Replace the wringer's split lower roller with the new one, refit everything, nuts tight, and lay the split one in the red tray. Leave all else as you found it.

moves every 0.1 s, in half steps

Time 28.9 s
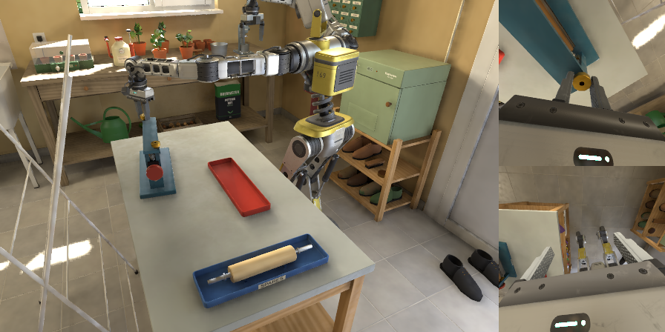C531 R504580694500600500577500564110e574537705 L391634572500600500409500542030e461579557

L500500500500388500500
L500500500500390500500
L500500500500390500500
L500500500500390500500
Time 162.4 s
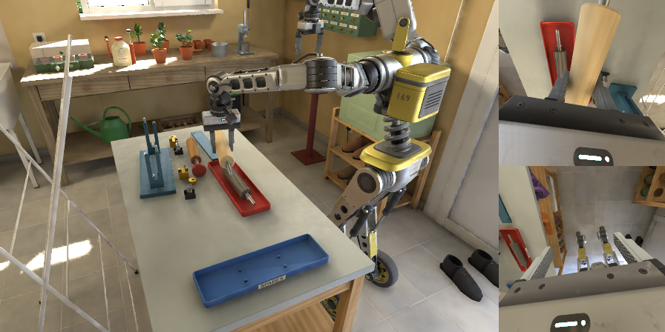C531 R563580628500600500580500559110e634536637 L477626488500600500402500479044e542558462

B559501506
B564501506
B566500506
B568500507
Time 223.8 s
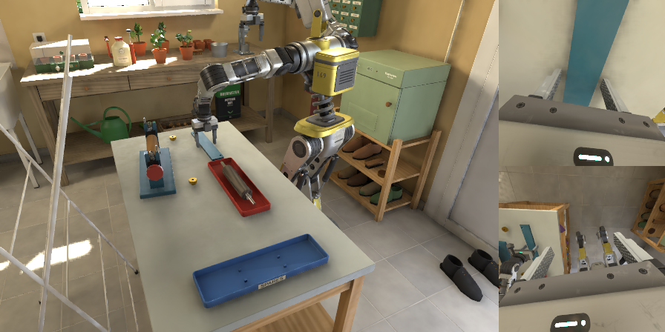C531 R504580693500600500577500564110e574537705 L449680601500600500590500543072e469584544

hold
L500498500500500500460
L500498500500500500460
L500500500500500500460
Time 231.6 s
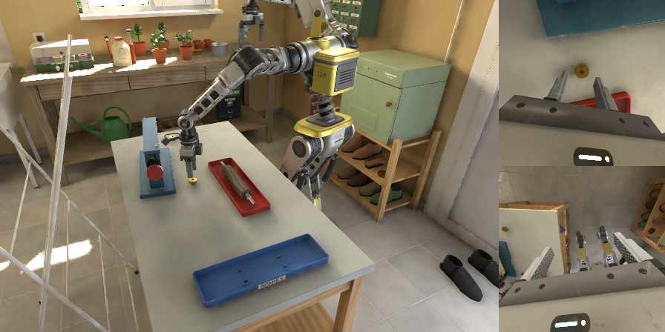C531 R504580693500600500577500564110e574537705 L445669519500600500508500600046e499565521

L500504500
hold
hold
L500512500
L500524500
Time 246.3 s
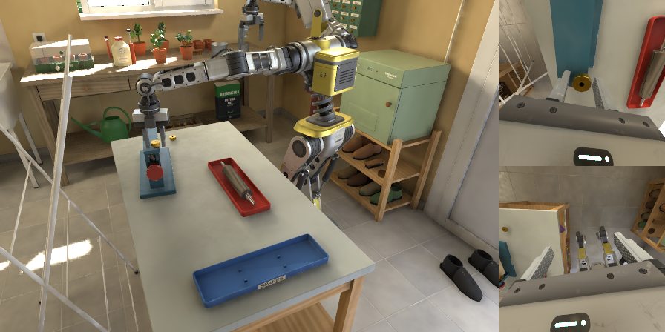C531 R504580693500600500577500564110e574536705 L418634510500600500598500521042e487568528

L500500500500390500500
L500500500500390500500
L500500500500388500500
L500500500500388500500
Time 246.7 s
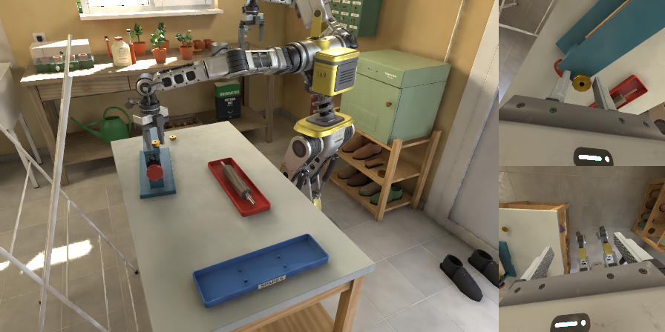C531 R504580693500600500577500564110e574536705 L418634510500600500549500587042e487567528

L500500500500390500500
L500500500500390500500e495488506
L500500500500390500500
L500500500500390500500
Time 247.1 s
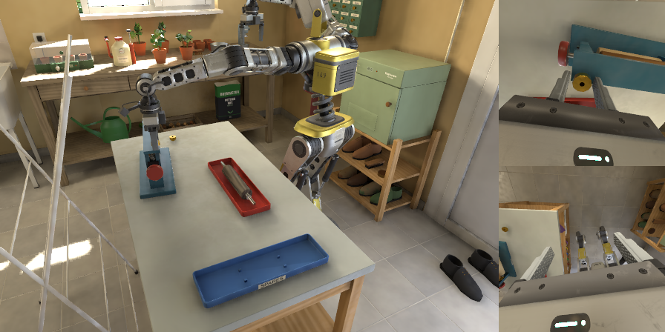C531 R504580693500600500577500564110e574537705 L418634510500600500469500595042e486565529

L501500502500390500500
L500500500500390500500
L500500500500390500500
L500500500500390500500
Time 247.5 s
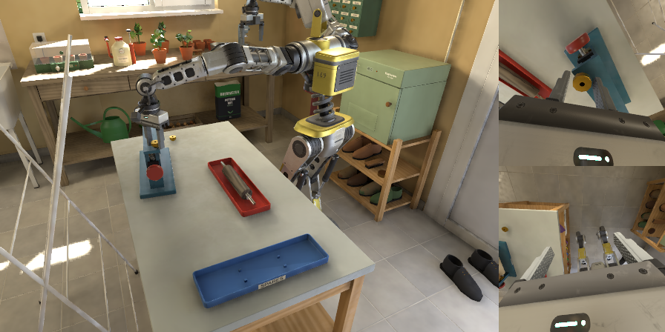C531 R504580693500600500577500564110e574537705 L418634510500600500409500540042e485563530

L500498500501390502500
L500498500501388502500e496484508
L500500500500388500500
L500500500499390498500
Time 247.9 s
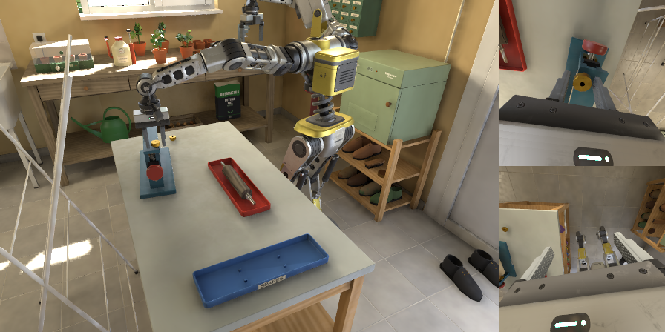C531 R504580693500600500577500564110e574537705 L418634510500600500409500459042e484560532

L500500500500390500500
L500500500500390500500
L500500500500398500460
L500500500500434500460
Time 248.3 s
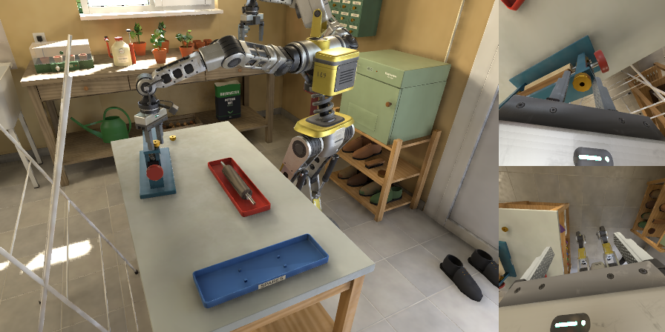C531 R504580693500600500577500564110e574537705 L418634510500600500467500406030e483559533

L500500500500482500470
L500500500500540500500
L500500500500588500500
L500500500500608500500
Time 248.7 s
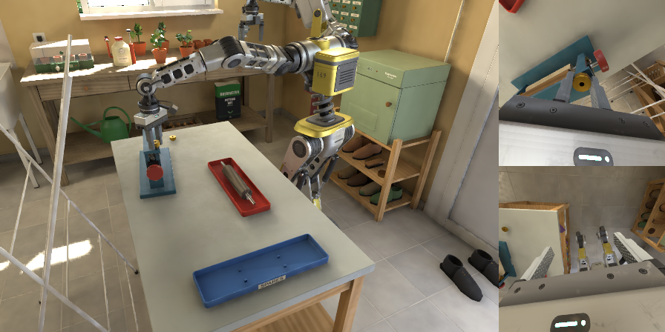C531 R504580693500600500577500564110e574537705 L418634510500600500447500415030e483560533

L500500500500610500500
L500500500500610500500
L500500500500610500500
L501500502500610500500e502504496
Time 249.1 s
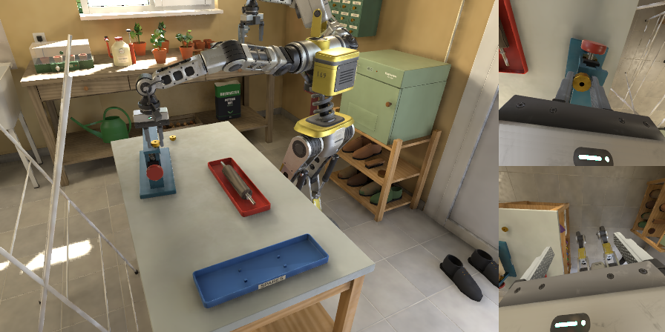C531 R504580693500600500577500564110e574537705 L418634510500600500402500482030e485562531

L501500502500610500500
L501500502500612500500
L501500502500612500500
L501500502500610500500
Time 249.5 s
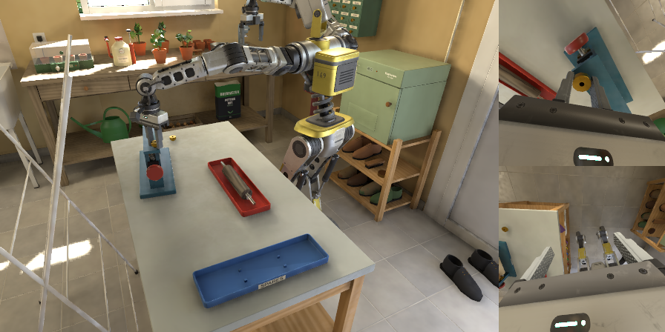C531 R504580693500600500577500564110e574537705 L418634510500600500421500562030e485564530

L501500502500610500500
L501500502500612500500
L501500502500612500500
L501500502500610500500
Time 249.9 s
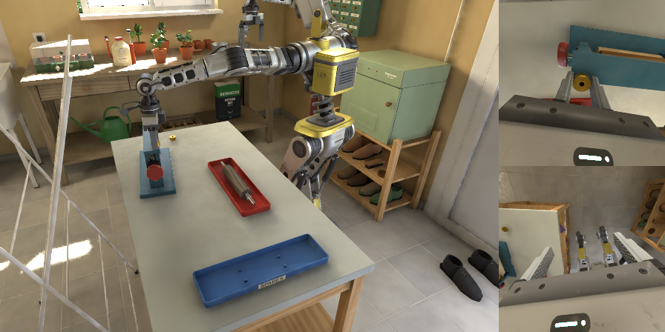C531 R504580693500600500577500564110e574537705 L418634510500600500493500600030e486566529

L501500502500610500500
L501500502500610500500
L501500502500610500500
L500500500500612500500
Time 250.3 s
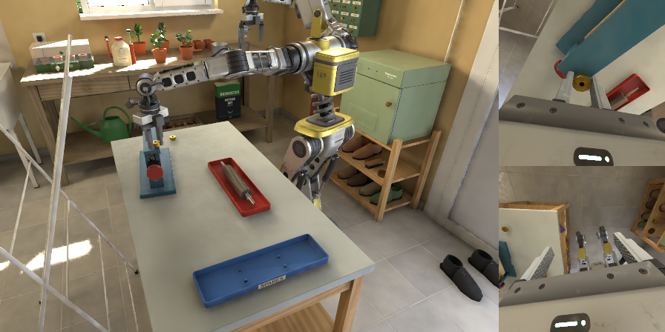C531 R504580693500600500577500564110e574537705 L418635510500600500569500572030e487568528

L502500499500612500500e497500500
L502500499500610500500
L500500500499610498500
L500500500500610500500
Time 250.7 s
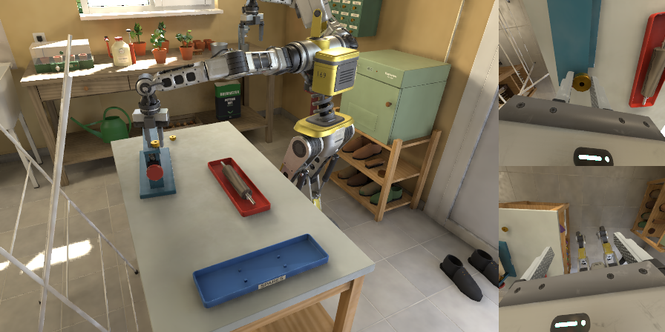C531 R504580693500600500577500564110e574537705 L418635510500600500600500497030e487568528

L500500500500610500500
L500500500500610500500
L500500500500604500500
L500500500500566500500
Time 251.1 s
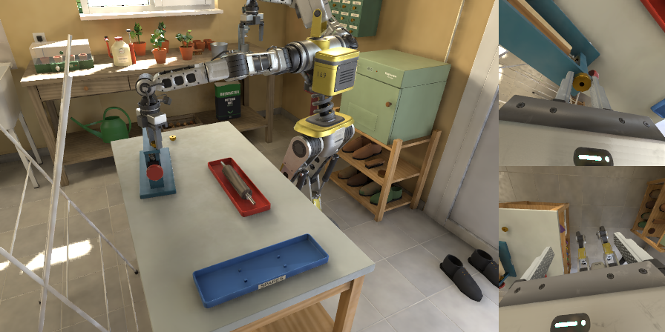C531 R504580693500600500577500564110e574537705 L418635510500600500566500425030e487570527

hold
hold
hold
L500500500500502500512
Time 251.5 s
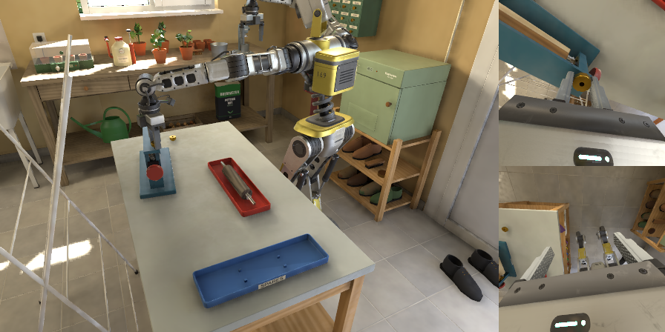C531 R504580693500600500577500564110e574537705 L418635510500600500558500419030e487570527

L500500500500496500500
L500500500500456500500
L500500500500412500500
L500500500500394500500
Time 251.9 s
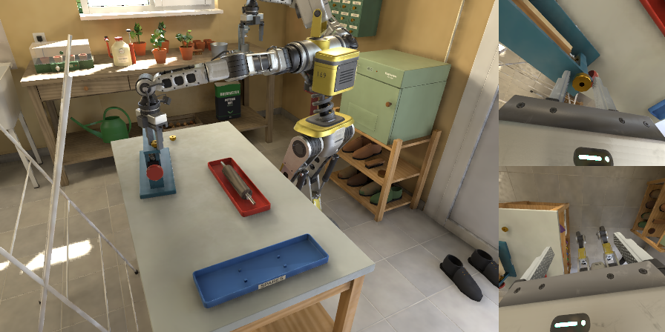C531 R504580693500600500577500564110e574537705 L418635510500600500581500442042e487570527

L500500500500390500500
L500498500500390500500
L500498500500390500500
L500500500500390500500
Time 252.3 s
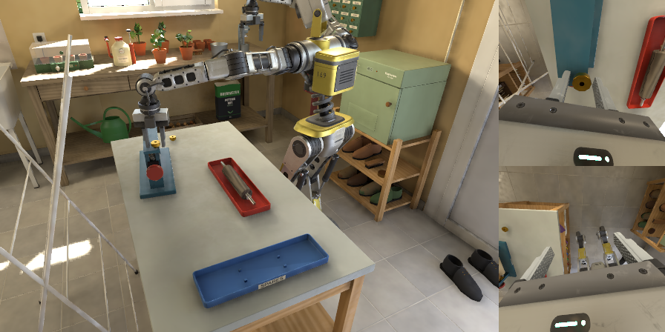C531 R504580693500600500577500564110e574537705 L418634510500600500598500521042e487568527

L500500500500390500500
L500500500500388500500
L500500500500388500500
L500500500500390500500e492488506
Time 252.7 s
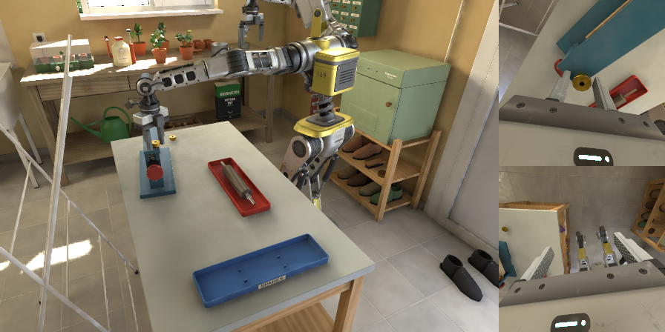C531 R504580693500600500577500564110e574537705 L418634510500600500549500587042e487567528

L501500502502390499500
L500500500500390500500
L500500500500390500500
L500500500500390500500
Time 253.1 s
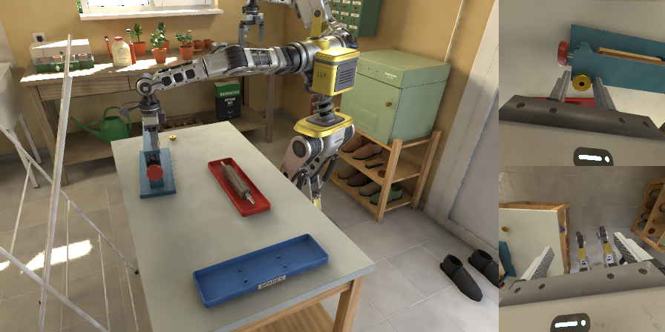C531 R504580693500600500577500564110e574537705 L418634510500600500469500595042e486565529

L500500500500390500500
L500500500500390500500
L500500500500388500500
L500500500500388500500
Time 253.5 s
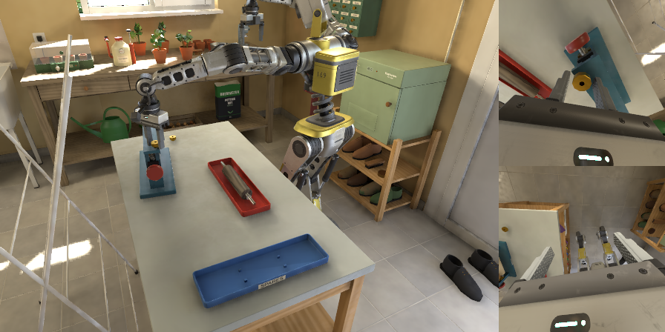C531 R504580693500600500577500564110e574537705 L418634510500600500408500540042e485563530

L500498500500390500500e496486508
L500498500500390500500
L500500500498390501500
L500500500498390501500
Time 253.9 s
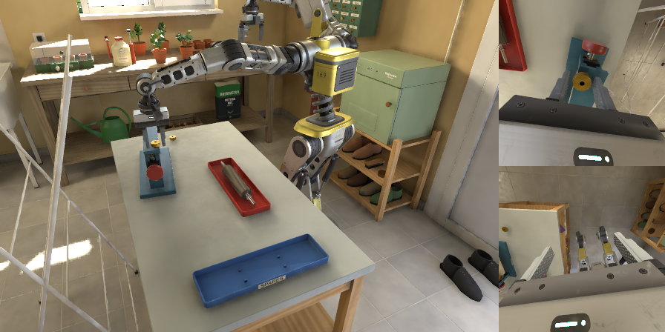C531 R504580693500600500577500564110e574536705 L418634510500600500409500459042e484561531

L500500500500390500500
L500500500500390500500
L500500500500398500460
L500500500500434500460
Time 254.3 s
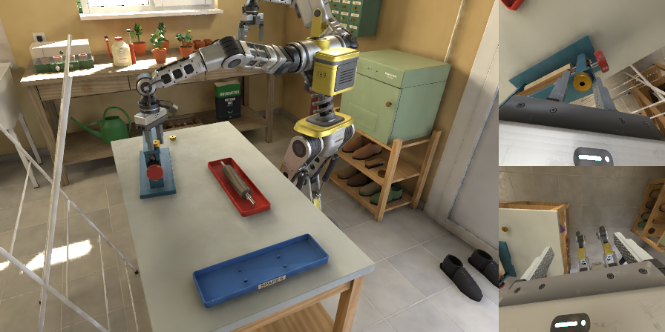C531 R504580693500600500577500564110e574536705 L418634510500600500467500406031e483559533

L500500500500482500469
L500500500500540500500
L500500500500588500500
L500500500500608500500e504506495
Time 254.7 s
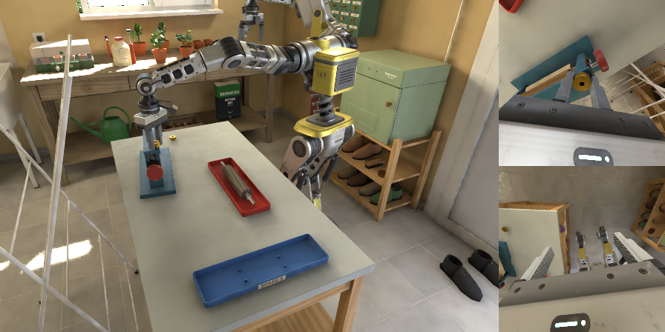C531 R504580693500600500577500564110e574536705 L418634510500600500447500415031e484560532

L500500500500610500500
L500500500500610500500
L500500500500610500500
L500500500502610499500
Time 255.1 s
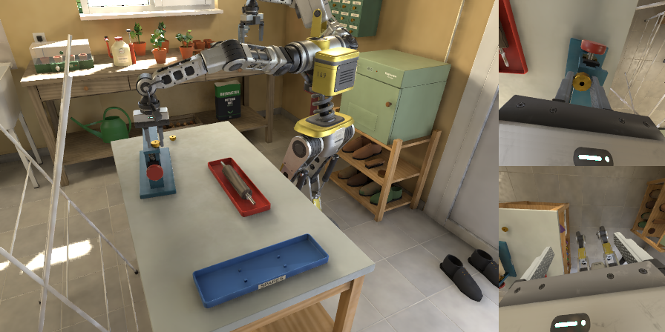C531 R504580693500600500577500564110e574537705 L418634510500600499402500482031e485562531

L501500502502610499500
L501500502500610500500
L501500502500612500500
L501500502500612500500
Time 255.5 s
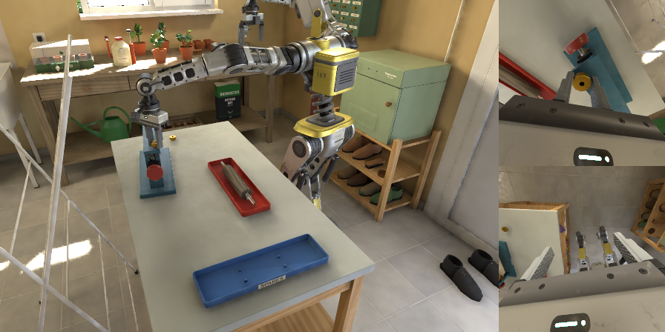C531 R504580693500600500577500564110e574537705 L418634510500600500421500561031e486564529

L500500500500610500500
L501500502500610500500
L501500502500610500500e499502498
L501500502500610500500
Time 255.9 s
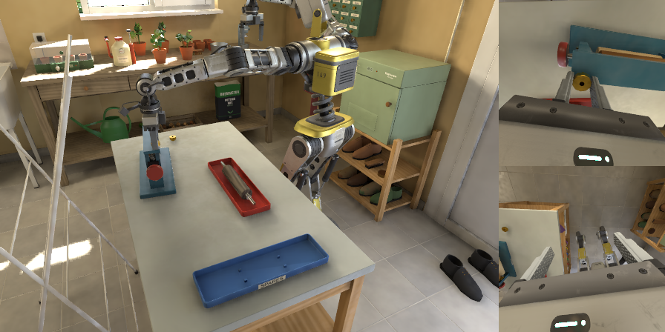C531 R504580693500600500577500564110e574537705 L418634510500600500493500600031e486565529

L500500500500612500500
L500500500499612498500
L500500500499610498500
L500500500500610500500
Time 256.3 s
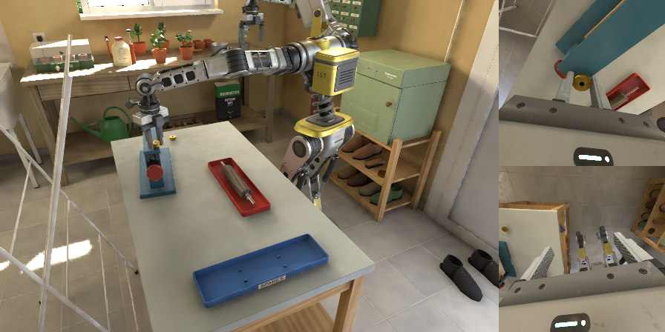C531 R504580693500600500577500564110e574537705 L418635510500600500569500572031e486567528

L500500500500610500500
L500500500500610500500
L500500500500612500500
L500500500500612500500
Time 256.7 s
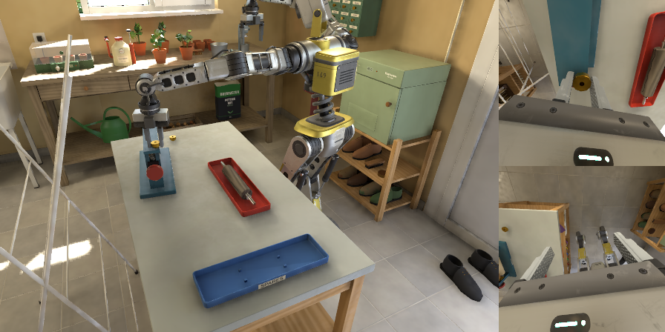C531 R504580693500600500577500564110e574537705 L418635510500600500600500497030e487569527

L500500500500610500500
L500500500500610500500
L500500500500602500500
L500500500500564500500
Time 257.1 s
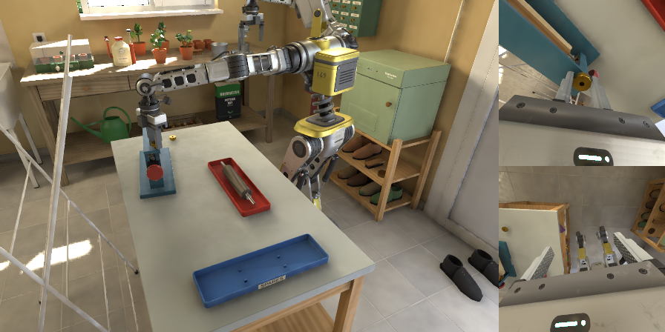C531 R504580693500600500577500564110e574537705 L418635510500600500566500425030e487570527

L500500500500524500500
hold
hold
L500500500500502500512
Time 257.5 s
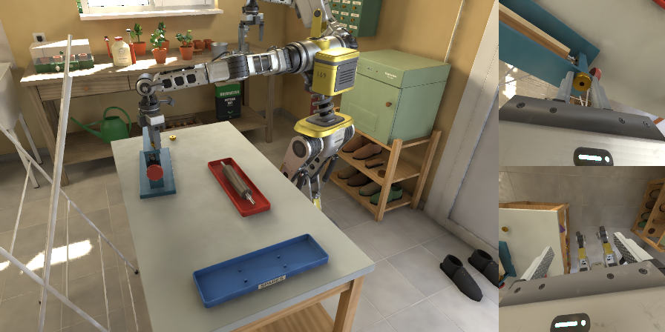C531 R504580693500600500577500564110e574537705 L418635510500600500558500419030e487570527

L500500500500496500500
L500500500500456500500
L500500500500412500500
L500500500500392500500
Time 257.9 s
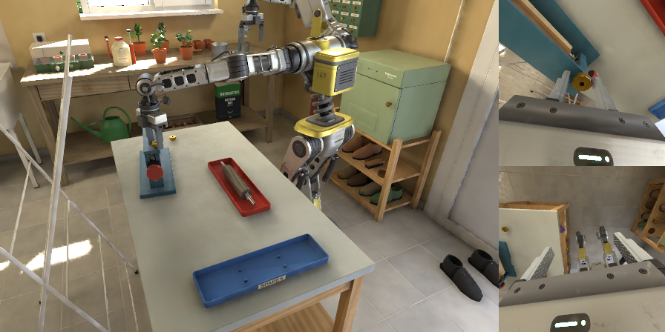C531 R504580693500600500577500564110e574537705 L418635510500600500581500442042e487570527

L500500500500390500500
L500500500500390500500
L500500500500390500500e493488505
L500500500500388500500
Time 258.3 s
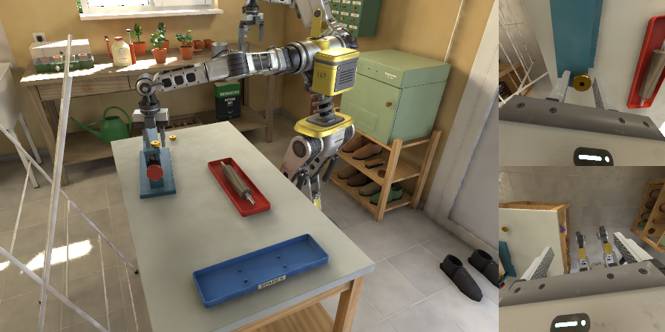C531 R504580693500600500577500564110e574537705 L418635510500600500598500521042e487568528

L500500500500388500500
L500500500500390500500
L500500500500390500500
L500500500500390500500
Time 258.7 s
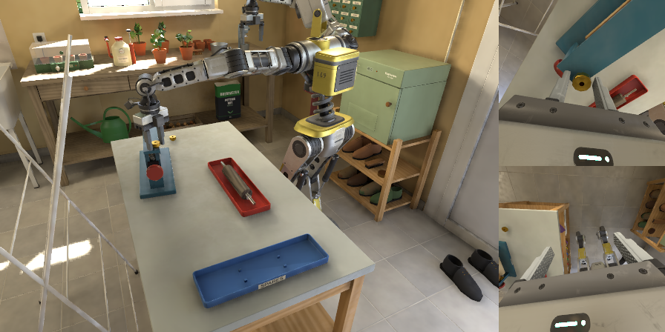C531 R504580693500600500577500564110e574537705 L418635510500600500549500587042e486567528

L500500500500390500500
L500500500500390500500
L500500500500390500500
L500498500500390500500
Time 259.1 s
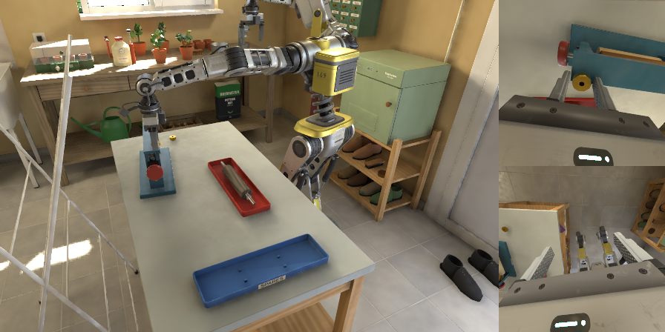C531 R504580693500600500577500564110e574537705 L418635510500600500469500595042e486566529

L500498500500390500500
L500500500500388500500e500486507
L500502500500388500500
L500500500500390500500
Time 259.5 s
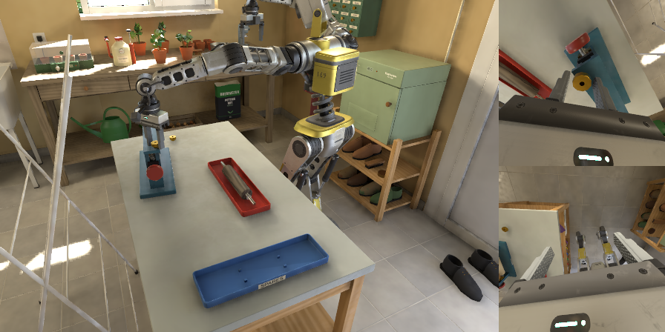C531 R504580693500600500577500564110e574537705 L418635510500600500408500540042e485563530

L500500500500390500500
L500500500500390500500
L500500500500390500500
L500500500498390501500
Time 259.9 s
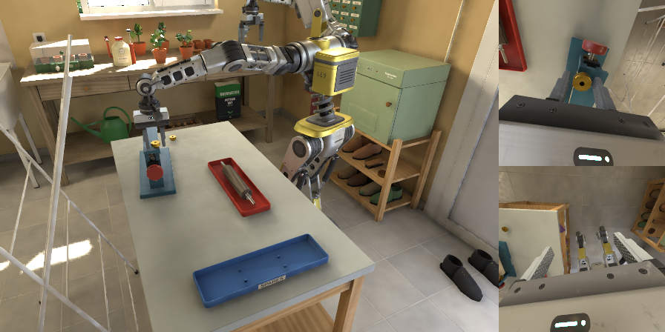C531 R504580693500600500577500564110e574537705 L418635510500600500409500459042e484562531

L500500500498390501500
L500500500500390500500e494486512
L500500500500396500460
L500500500500434500460
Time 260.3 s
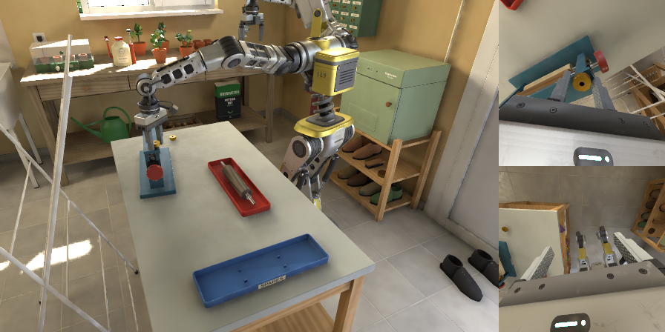C531 R504580693500600500577500564110e574537705 L418635510500600500468500405031e483559533

L500500500500482500469
L500500500500540500500
L500500500500586500500
L500500500500606500500
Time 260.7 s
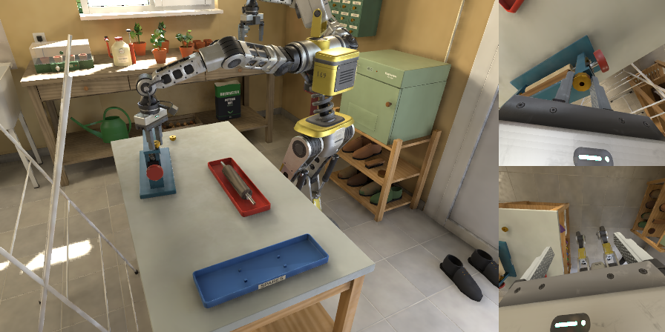C531 R504580693500600500577500564110e574537705 L418635510500600500448500415031e483560533

L500500500500610500500
L500500500500610500500
L500500500500608500500
L501500502500608500500
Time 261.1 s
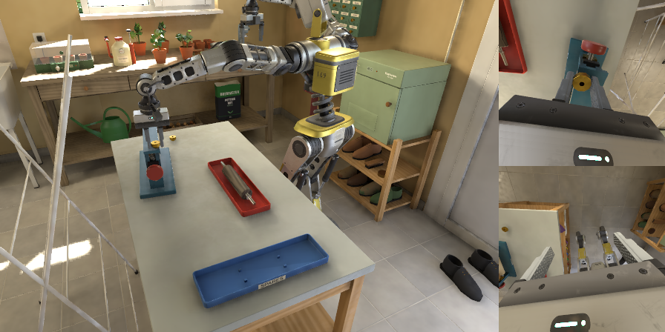C531 R504580693500600500577500564110e574537705 L418635510500600499402500481031e485562531

L501500502502610499500
L501500502502610499500
L501500502500608500500
L501500502500608500500
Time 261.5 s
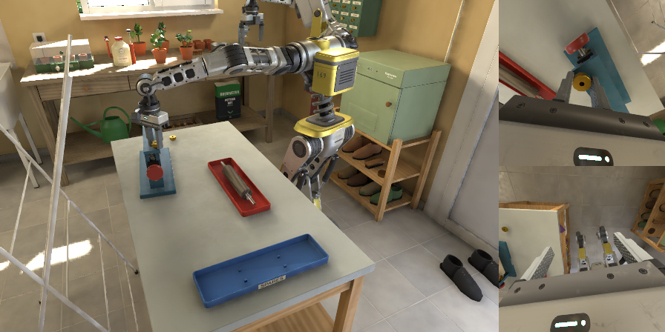C531 R504580693500600500577500564110e574537705 L418635510500600500419500559031e486564529

L501500502500610500500e499502498
L501500502500610500500
L501500502500608500500
L501500502500608500500
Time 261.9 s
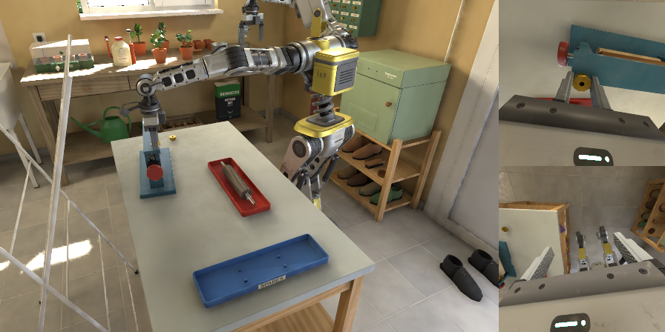C531 R504580693500600500577500564110e574537705 L418635510499600500489500599031e486565529

L501500502500610500500
L501500502499610498500
L500500500499610498500
L500500500500610500500
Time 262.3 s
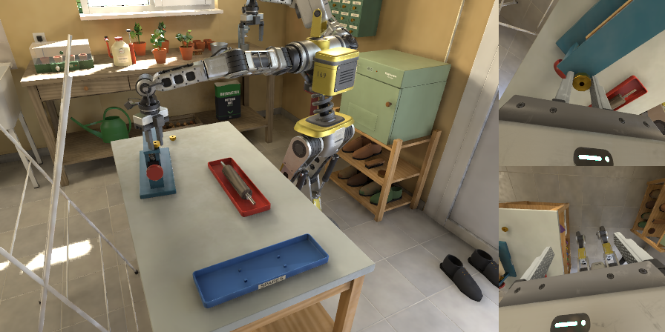C531 R504580693500600500577500564110e574537705 L418635510500600500566500575031e486567528

L500500500500608500500
L500500500500608500500
L500500500500608500500
L500500500500610500500
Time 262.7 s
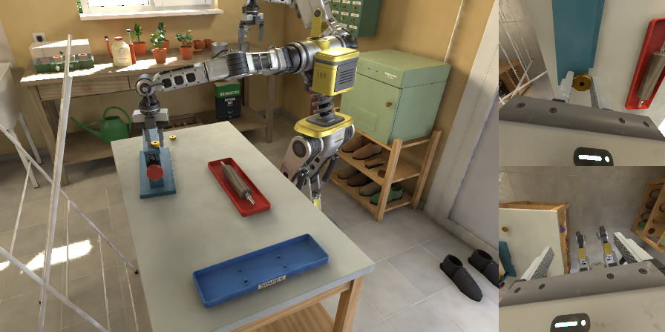C531 R504580693500600500577500564110e574537705 L418635510500600500600500503031e487569527

L500500500500602500500
L500500500500564500500
hold
hold
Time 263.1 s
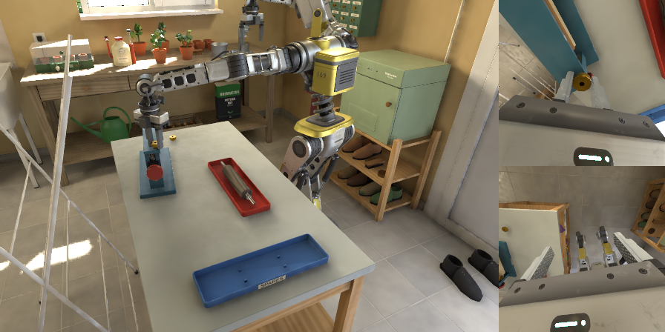C531 R504580693500600500577500564110e574537705 L418635510500600500590500456031e487570527

hold
L500500500500500500515
hold
hold
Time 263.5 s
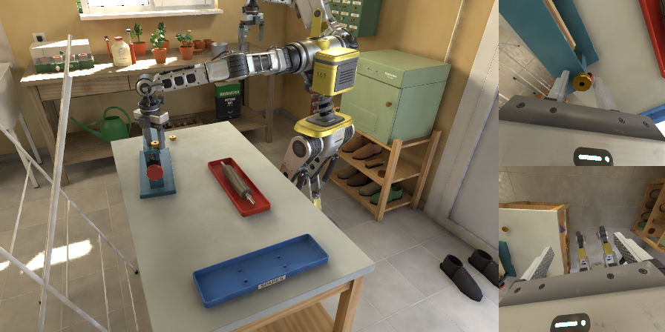C531 R504580693500600500577500564110e574537705 L418635510500600500590500456046e487570527

hold
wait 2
L500486500
L501472502
L501462504500498500500
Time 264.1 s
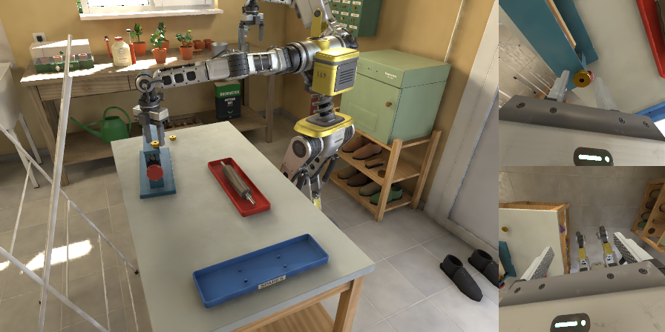C531 R504580693500600500577500564110e574537705 L418631510500600500590500456046e488569527

L499458513500492500500
L497466541500480500500
L494476571500468500500
L490486590500454500500
